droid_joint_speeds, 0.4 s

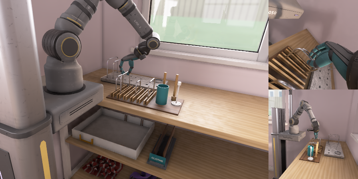R joints 18 31 -21 106 46 81 -152, 383 -102 126, 5 13 -99, 0 99 13, 14, tips 13 26 104, 20 53 105, 5 53 105. Torso joints 585. Base. Camera -438 -476 388, 87 34 -37, 39 -92 6

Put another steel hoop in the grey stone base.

[0.00, 0.00, 0.00, 0.00, 0.00, 0.00, 0.00, 0.95, 0.002, 0.017, -0.001, -0.003, -0.015, -0.004, -0.004, -0.014, -0.006, 0.000, 0.000, 0.000, 0.000]
